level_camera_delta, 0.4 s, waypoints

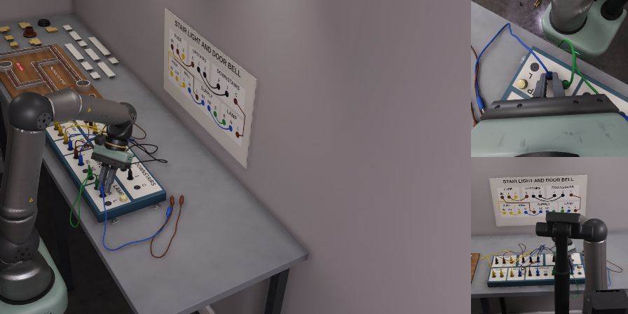R -297 1109 1310, -20 84 -50, -92 0 38, 12. Base. Camera 1168, 5 59 80, 100 -9 0

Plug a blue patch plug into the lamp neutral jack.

R500501500501500500514 B500500500
